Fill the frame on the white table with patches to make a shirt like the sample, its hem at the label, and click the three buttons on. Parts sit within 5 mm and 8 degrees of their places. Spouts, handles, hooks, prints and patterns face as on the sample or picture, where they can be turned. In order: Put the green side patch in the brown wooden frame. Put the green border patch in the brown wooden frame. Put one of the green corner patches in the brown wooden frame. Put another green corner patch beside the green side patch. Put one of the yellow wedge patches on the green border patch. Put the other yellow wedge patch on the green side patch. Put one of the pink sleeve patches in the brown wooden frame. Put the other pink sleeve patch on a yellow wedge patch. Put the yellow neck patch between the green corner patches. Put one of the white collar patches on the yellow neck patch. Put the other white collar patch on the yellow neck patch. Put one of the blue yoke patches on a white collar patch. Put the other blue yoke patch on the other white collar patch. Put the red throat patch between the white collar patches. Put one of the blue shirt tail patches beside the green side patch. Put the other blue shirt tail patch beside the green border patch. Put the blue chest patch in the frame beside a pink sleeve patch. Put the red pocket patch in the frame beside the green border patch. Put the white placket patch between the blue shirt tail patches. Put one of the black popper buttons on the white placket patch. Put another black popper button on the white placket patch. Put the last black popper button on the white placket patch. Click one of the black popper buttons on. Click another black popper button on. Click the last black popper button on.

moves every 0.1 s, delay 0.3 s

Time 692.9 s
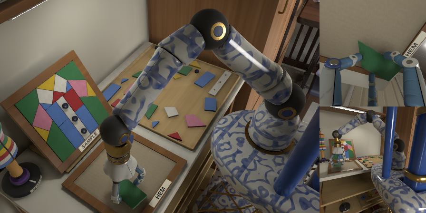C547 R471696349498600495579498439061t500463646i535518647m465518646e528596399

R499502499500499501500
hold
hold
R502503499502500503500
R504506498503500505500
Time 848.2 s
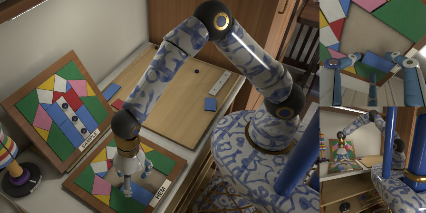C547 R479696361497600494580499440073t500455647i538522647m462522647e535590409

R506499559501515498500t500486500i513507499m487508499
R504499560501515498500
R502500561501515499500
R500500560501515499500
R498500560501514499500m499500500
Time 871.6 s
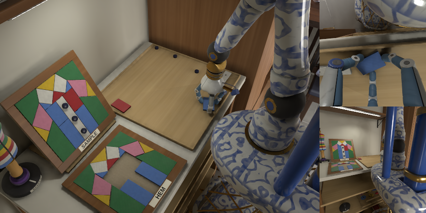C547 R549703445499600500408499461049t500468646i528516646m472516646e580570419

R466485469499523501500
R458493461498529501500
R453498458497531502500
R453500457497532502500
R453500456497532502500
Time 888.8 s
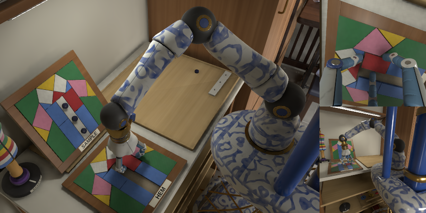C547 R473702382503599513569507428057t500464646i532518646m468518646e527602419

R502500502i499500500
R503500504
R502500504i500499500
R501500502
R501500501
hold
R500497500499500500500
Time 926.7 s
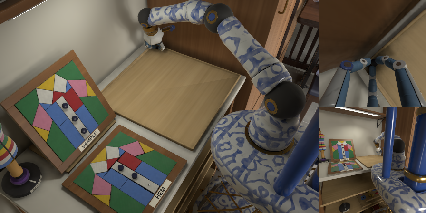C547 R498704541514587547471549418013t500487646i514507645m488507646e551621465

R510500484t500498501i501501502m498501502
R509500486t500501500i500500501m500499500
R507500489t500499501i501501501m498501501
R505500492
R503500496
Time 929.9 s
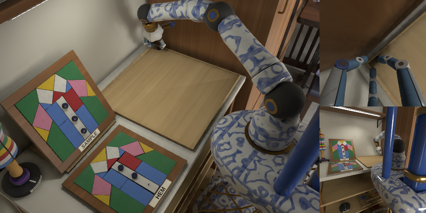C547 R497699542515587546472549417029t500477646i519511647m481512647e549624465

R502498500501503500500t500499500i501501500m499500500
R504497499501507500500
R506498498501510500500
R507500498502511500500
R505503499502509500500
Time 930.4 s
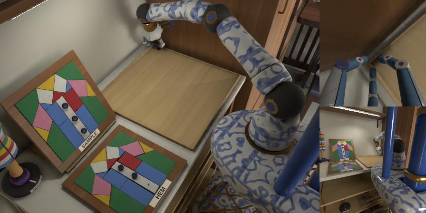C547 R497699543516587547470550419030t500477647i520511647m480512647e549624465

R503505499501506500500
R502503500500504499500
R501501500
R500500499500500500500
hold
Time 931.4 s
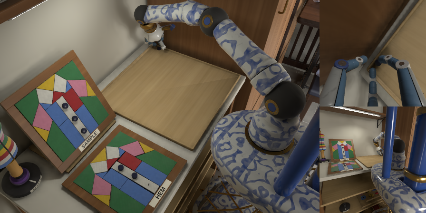C547 R500700542524586546457552426031t500477647i520512647m480512647e546627464

hold
hold
Rt500505500i496498500m504498500
hold
Rt500505500i496498500m504498500
Rt500505500i496498500m504498500
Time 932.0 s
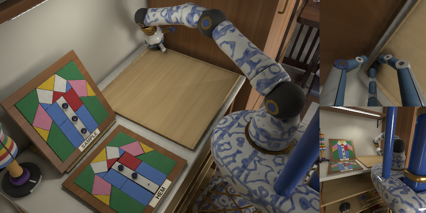C547 R500703542524586546457552426030t500477647i520511646m480511647e546628464

Rt500501499i498499499m502499499
Rt500502499i496498498m505498498
Rt500501499
Rt500503499i495498498m506497498
Ri495498498
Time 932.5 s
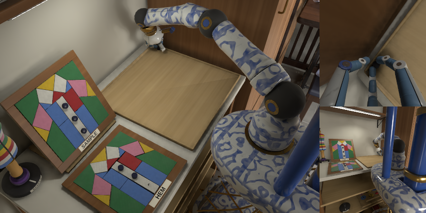C547 R500704542524586546457552426019t500483646i516509646m484509647e546628464

Rm505498498
hold
hold
hold
hold
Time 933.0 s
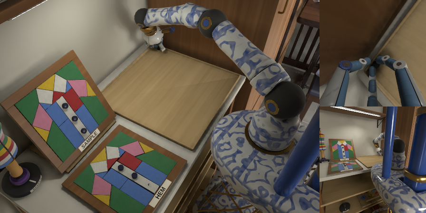C547 R500704542524586546457552426016t500486645i516508646m485508646e546628464

hold
hold
hold
hold
hold
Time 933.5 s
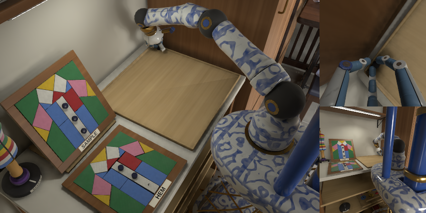C547 R500704542524586546457552426016t500486645i516508646m485507646e546628464

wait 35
R502500498
R503500495
R504500492e507490501
R505500489e509487501
R507500486
R508500484
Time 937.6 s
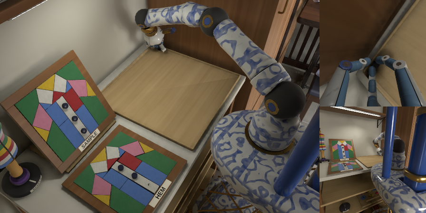C547 R501704540524586546457552426015t500486645i515507646m486506646e548625464

R508500485
R507500487
R506501490
R504501493
R502500496
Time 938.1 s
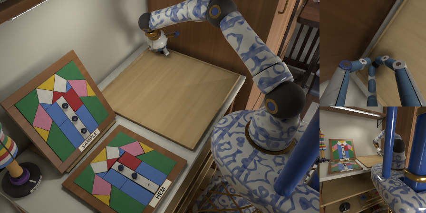C547 R505704532524585546457552426014t500486645i515507646m486505645e552616463

hold
hold
hold
Rt500497500i499501499m500503500
Rt500492501i504504500m495506501
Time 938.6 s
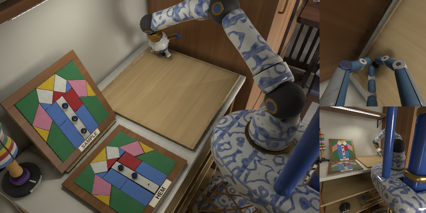C547 R506704530524586546457552426014t500486645i515507646m486504645e553614463

Rt500489502i508506501m492508502
Rm491509502
Rt500495501
Ri504503501
hold
Ri504503502m497503501
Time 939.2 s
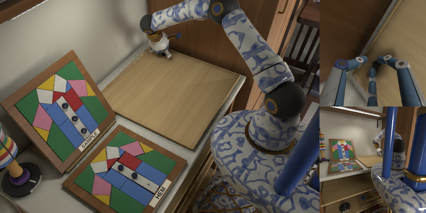C547 R506704530524586546457552426031t500476647i520511646m480511646e553614463

R500497500
R500493500m497503501
R500491500m499501501
R500491500i499499500m501499500
R500494501i498499499
hold
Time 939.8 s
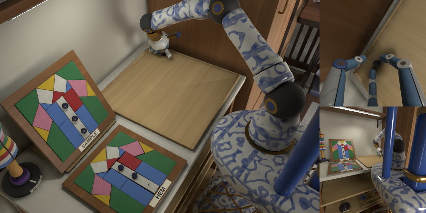C547 R506701530524586546457552426038t500474647i524514648m476514647e553613462

R500499500
hold
Rt500497500i502501500m499501500
R500499500497501502500t500492500i507504500m494504500
R500499500494503505500
R501499500491506508500
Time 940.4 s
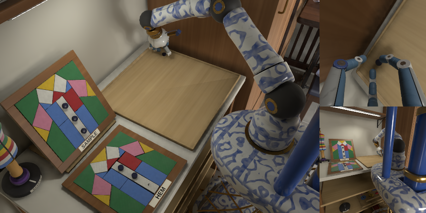C547 R506699530524586546457552426037t500474647i523513647m477513647e553612462

R501499500488509511500i502501500
R501499501484511513500
R501500501482511514500
R500501500484510512500
R500501500487509509500
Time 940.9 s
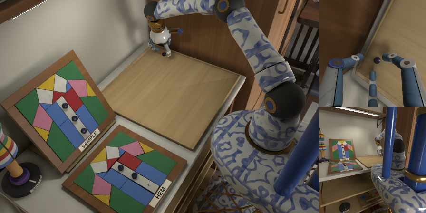C547 R506699530514596525440528425051t500466647i529517647m471517647e559615467

R500502500490506507500
R501503501493504505500
R501502500496502502500
hold
hold
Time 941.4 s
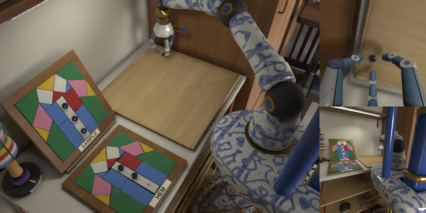C547 R506700529499600501428500431051t500466647i529517647m471517647e563623472

R500500500
R500501500t500504500i497498500m503498500
R500506501500501500500t500509500i493496500m508495500
R500512501t500513500i489494500m511493500
R500511501500501500500t500513500i489494500m511493500
R500506500t500513500i489494500m511493500
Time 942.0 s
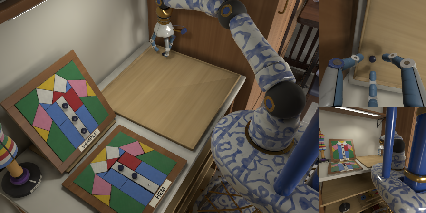C547 R506701529499600500427500432048t500468647i528516647m472516647e562625472

Rt500506500i491494500m506497500
Rt500505500i495497500m506497500
Rt500502499i498499499m503499499
Rt500506497i495497496m507496496
Ri494496496
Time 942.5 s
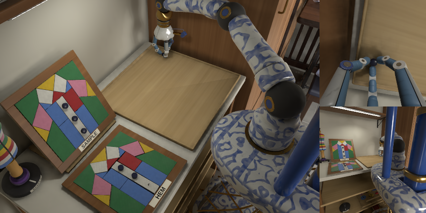C547 R505704529499600500426499433016t500485647i514508648m485508648e562626472

hold
R501500500t500504498
R501492500
R500484498
R498479485e509482497
R497479469
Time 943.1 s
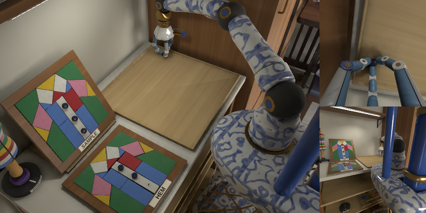C547 R506704529499600500426499433015t500486646i514508646m486508647e562625472

R497484454
R496492442
R496498437
R496499437
R496500437
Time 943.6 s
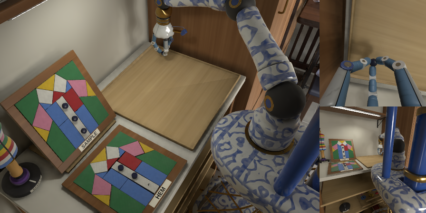C547 R504695514499600501426500432015t500486646i514508646m486508647e569608467

R496500436
R495500437e498480481
R494499437
R495499437
R495500436
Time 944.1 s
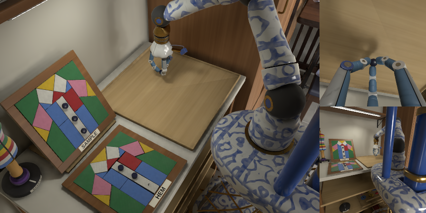C547 R502695479499600501426500432015t500486646i514508646m486508647e570593455

R495500437
R494499438
R494499437
R494500437e485494481
R495500437i494498497
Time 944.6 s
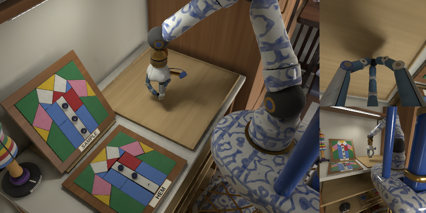C547 R499695444499600501426500432015t500486646i514508646m486508647e565584441

R495499438
R495499437
R494500438
R494500438
R494500438
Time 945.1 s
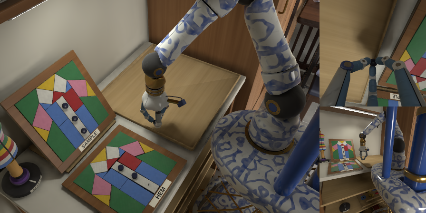C547 R496694409500600501426500432015t500486646i514509646m486508647e555581428

R495500440
R495501443
R496504452i495496498
R497506461
R498508474e486510490
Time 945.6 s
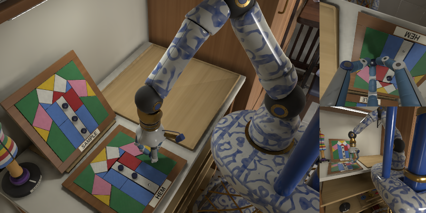C547 R493695375500600500426500432015t500486646i514509646m486507647e543584414

R498509485
R499506493
hold
hold
hold
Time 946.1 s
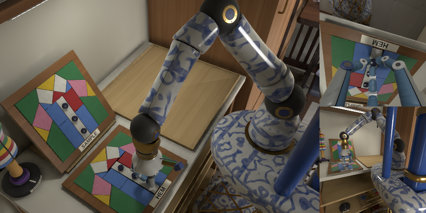C547 R492699359500600500426500432015t500486646i514508646m486508647e536588408

R500502501
R500505501499500500500
R500505501
R501503501
R501502500
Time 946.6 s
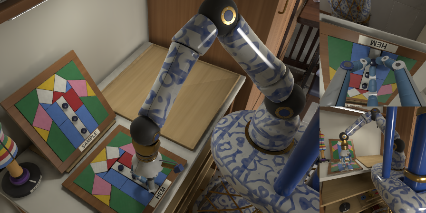C547 R492699358500600499426499432015t500486646i514508646m486508647e536589408

hold
R500501499
R501500499
hold
R501500500
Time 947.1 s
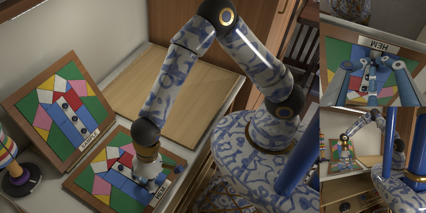C547 R492701358500600499426499432015t500486646i514508646m486508647e535589408

hold
hold
Rt500502499i497499499m503498499
Rt500499500i499500500m501500500
Ri501500500m499501500
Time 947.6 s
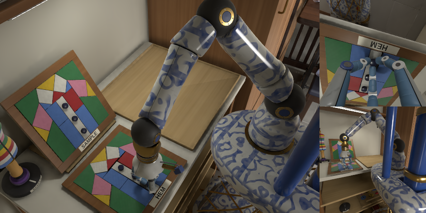C547 R492701358500600499426499432015t500486646i514508646m486508647e535589408

Rt500498500i502501500m499501500
Rt500498500i502501500m498501500
Rt500497500i503501500m497501500
Ri502501500
Rt500497500i501500500m499501500
hold
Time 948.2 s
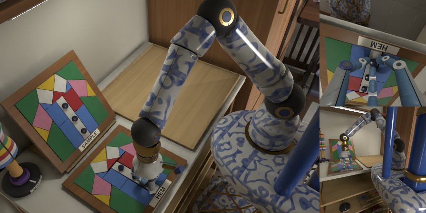C547 R492701358500600499426499432020t500483647i516509647m484509647e535589408

hold
R500497500
R500493500
R500490500
R500488500
R500491500
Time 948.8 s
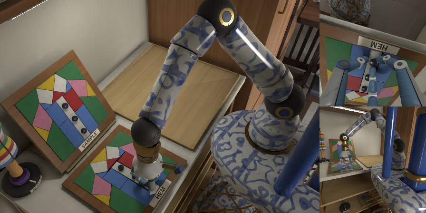C547 R492700358500600499426499432024t500480647i518510647m483510647e536588408

R500496500
R500499500
hold
hold
Rt500503500
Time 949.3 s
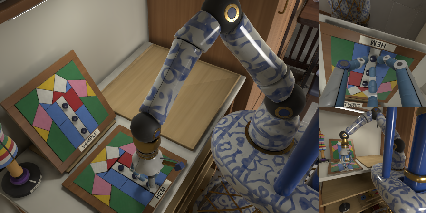C547 R492696358500600499426499432024t500480647i518510647m483510647e538587408

Rt500514500i497500503m501499503
Rt500534495i496502507m502499507
Rt500546486i496502508m502498507
Ri496501505m503498505
Rt500522487i500502502
Ri497499500
Rt500502498i497499499m502499499
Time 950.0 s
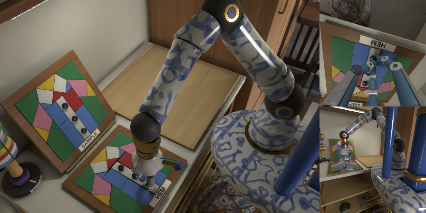C547 R492696358500600499426499432023t500518640i516513655m483510654e538587408

Rt500494504i492494492m505497492
Rt500480512i497495475m504498476
Rt500475513i501496460m501500460
Rt500475512i510503462m493505462
Rt500480509i507505474m493506475
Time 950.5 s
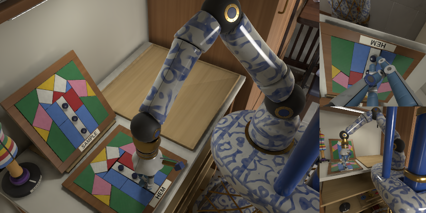C547 R492696358500600499426499432018t500528634i508509651m490505651e538587408

Rt500486507i499502485
Rt500495502i503502497m497502496
Rt500497501i502501498
R500499500503500497500
R498497499509500491500
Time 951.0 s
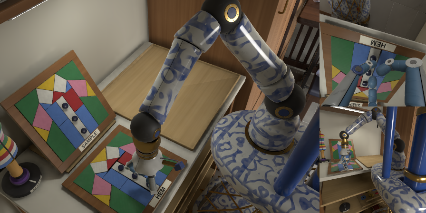C547 R492696358500600499426499432009t500503646i515508609m484509610e538587408

R497499498513500487500
R497504497514500486500
R499507498511500490500
R500507499505500495500
R501507500
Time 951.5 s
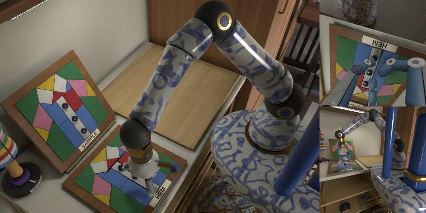C547 R492696358514598513428519434010t500500647i517509608m483509609e529595401

R500509501
R500510501
R500513501
R500515501t500500501
Rt500500501
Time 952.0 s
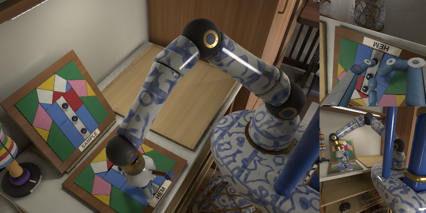C547 R492699358521596520429529435010t500500646i517509608m483509609e526598398

R499512500
R498507499t500499502
R498501499t500499503
R499494499
R494490504
